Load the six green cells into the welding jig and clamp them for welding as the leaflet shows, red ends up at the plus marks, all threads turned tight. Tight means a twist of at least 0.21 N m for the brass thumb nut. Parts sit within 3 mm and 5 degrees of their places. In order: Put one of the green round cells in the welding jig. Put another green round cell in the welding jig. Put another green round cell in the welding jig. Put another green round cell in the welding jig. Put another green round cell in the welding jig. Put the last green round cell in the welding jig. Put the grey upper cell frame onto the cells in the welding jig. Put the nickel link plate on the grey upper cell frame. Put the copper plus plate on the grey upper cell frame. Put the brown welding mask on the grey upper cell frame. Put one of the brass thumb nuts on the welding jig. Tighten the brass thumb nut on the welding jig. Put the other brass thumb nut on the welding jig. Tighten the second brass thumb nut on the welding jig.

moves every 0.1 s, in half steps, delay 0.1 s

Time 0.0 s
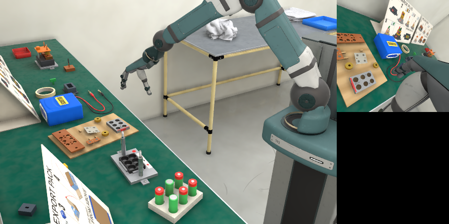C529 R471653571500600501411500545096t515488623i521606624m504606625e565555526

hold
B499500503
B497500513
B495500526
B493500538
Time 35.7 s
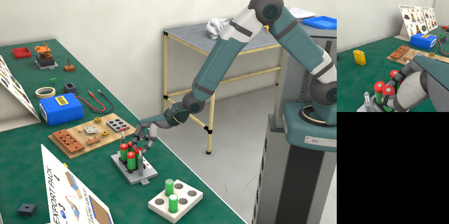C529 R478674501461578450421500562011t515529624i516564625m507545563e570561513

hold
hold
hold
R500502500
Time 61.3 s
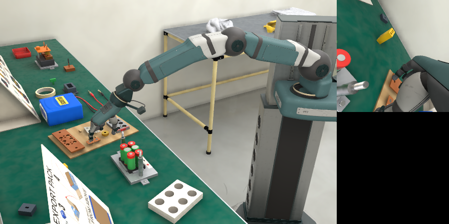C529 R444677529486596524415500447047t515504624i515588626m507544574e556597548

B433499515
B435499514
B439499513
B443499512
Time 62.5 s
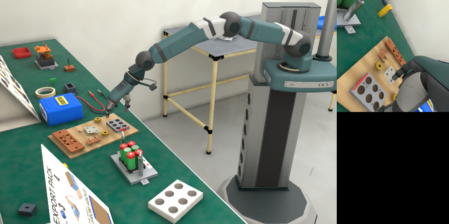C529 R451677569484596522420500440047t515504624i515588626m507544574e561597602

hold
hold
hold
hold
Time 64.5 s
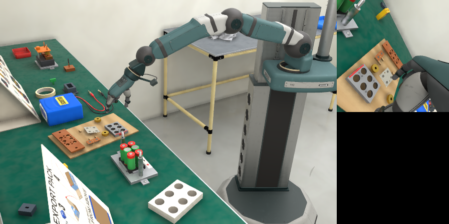C529 R451672569483596522420500440049t515503624i515590626m507544574e562594602

Rt500487499i501513498
Rt501490498i501509498
hold
hold
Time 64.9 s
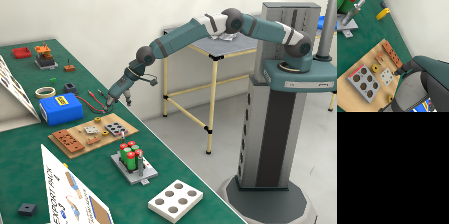C529 R451672569483596522420500440071t515489623i516605624m507544574e562594602

hold
R501510493t500505501i500495501
R501524484497500499500t500511502i500489502
R500540475496502500500t500515501i500488501
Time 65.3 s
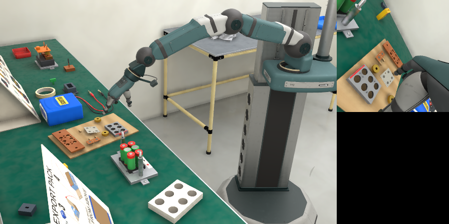C529 R451673568483596522420500440068t516490624i516603625m507544574e562594601

R500548470t499513497i499486495
R501544477497500499500t499510494i499493497
R502536486t500504495i500495495
R501520493t500502502i500498501
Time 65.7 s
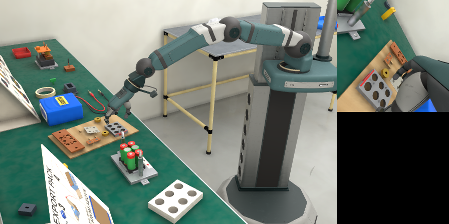C529 R451683563484597520420499440044t515507621i515588622m507544574e560601599

Rt500499501i500499498
R500500500t502500499
Rt500500497
Rt498500497
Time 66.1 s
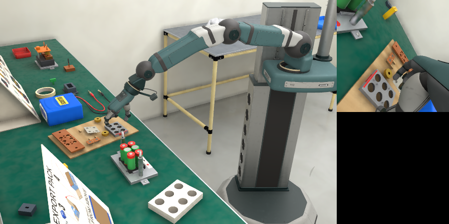C529 R451685562484597520420499440043t516507621i515586620m507544574e560603598

R493502504499502503500t499500499
R486504507498502505500
hold
R496500502499500503500
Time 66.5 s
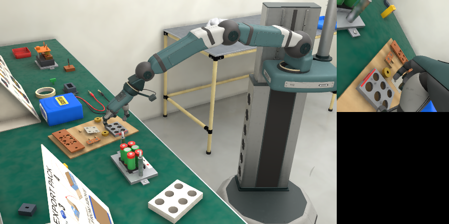C529 R450685563482597519419497441043t515507619i515586620m507544574e559604599

hold
hold
R502514499
R502528499
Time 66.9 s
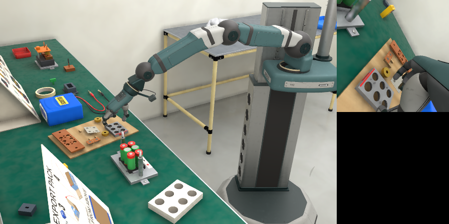C529 R449685563481596519419496441043t515507619i515586620m507544574e559604599

R502528499
R500518500t500502496i500495493
R500512500t500505492
R500510500i500496492
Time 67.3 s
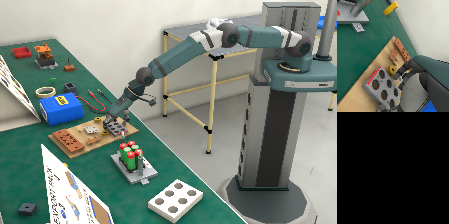C529 R450691563481596519419496441040t516509617i515583616m507544574e559607599

R498510501t500505493i501496493
R499508503t501505494i501496495
R501504502t500503497i500498499
Rt500502502i500496501
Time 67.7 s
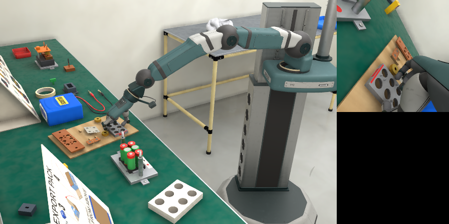C529 R449692563481596519419496441033t516514608i516581609m507544574e558609599

Rt499502503i500494501m500500498
Rt500504500i501493498m500500497
Ri501494497m500500497
Ri501495497m500500497
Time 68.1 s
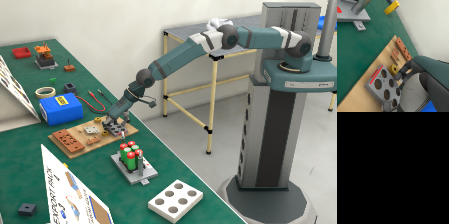C529 R449692563481596519419496441033t515514610i515579610m507544571e558609599

hold
R505504504
R506502508t501504497i501497499
R508500511i500498500
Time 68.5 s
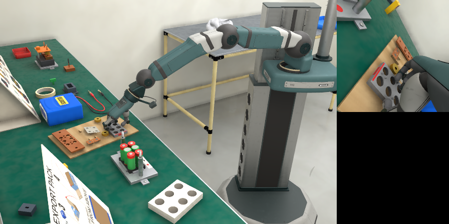C529 R450693564481596519419496441027t516518609i516575607m507544569e558608599

R508500511500502500500t500503498i500498500m500500499
R507500510t500504499i500496500m500500498
R505500506t501504499i501495499
Rt501504499i501495499m500500498
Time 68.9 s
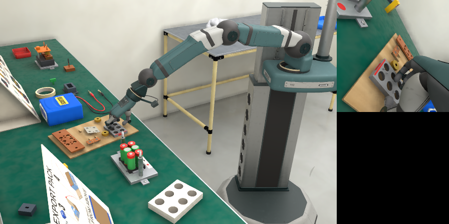C529 R452693566481596519419496442021t516522606i517571607m507544568e559605600

Rt501505499i501495499m500500498
R500500500t500505499i500495499
Rt500506499i500495499m500500498
Rt501501501i500498502m499499508
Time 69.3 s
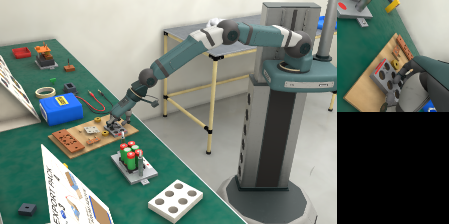C529 R452693566481596519419496442012t517528605i518565605m507544566e559604600

Rt501501502i500498503
Rt501501501i500498502m500500508
Rt500503500i500497501
Rt500504500i500496501
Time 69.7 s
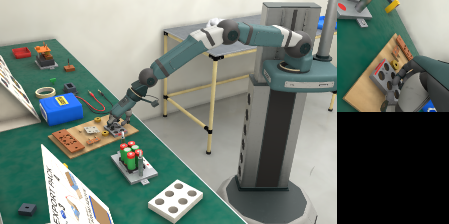C529 R452692566481596519419496442007t518530606i518562607m506543574e559604600

Rt500498500i500501501
R500494500t499488501i498516500
R500484500t498489500i498514500
R500470500t499490500i498515499
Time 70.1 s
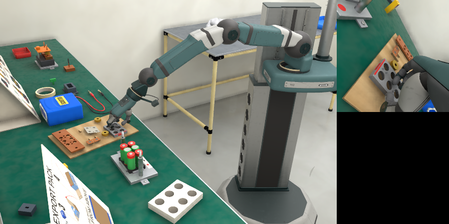C529 R452691566481596519419496442016t517525607i517568608m507544574e559604600

R501462502t499492501i499509501
R500472500i499505501
R500488500
hold
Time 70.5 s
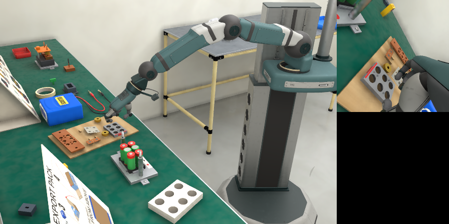C529 R452685566481596519419496442031t516515608i516580608m507544574e560600600

hold
Ri500500501
Rt500497505i499504507
Rt502490513i499513514
Rt499481515i499521514
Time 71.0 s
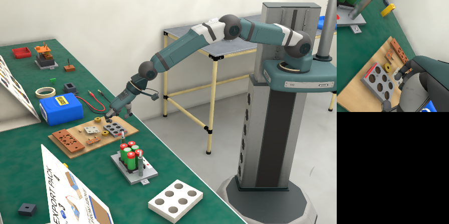C529 R452685566481596519419496442035t516513611i515582613m507544574e560599600

Rt498478509i501517508
Rt499483503i501512501
hold
Rt500497500
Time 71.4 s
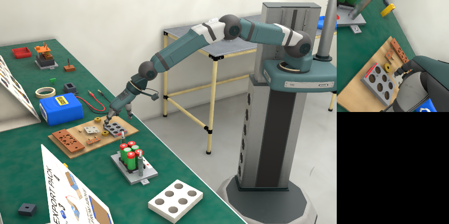C529 R452685566481596519419496442070t515489623i515605624m507544574e560599600

hold
R503500501
R515504503
R526510507
R531516508
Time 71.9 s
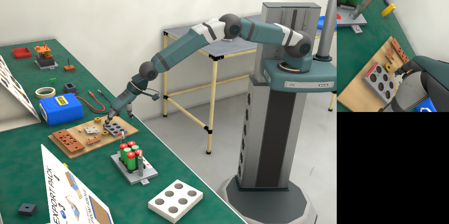C529 R453686566481596519419496442072t515488623i515606624m507544574e561598600

R527520508
R515520503
R506514503
R510508511
